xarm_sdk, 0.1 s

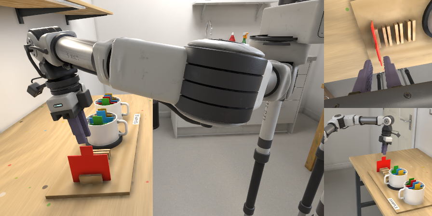R 731 55 162, -14 0 -99, 1 -100 0, 22. Base. Camera 544 486 412, -3 -92 -39, -100 4 -2
arm.set_servo_cartesian([731.2, 55.0, 161.7, 179.9, 7.9, 0.5])
arm.set_gripper_position(171)
base.move(0.0, 0.0, 0.0)

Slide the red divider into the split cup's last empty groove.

arm.set_servo_cartesian([731.1, 54.3, 157.9, 180.0, 7.8, 0.5])
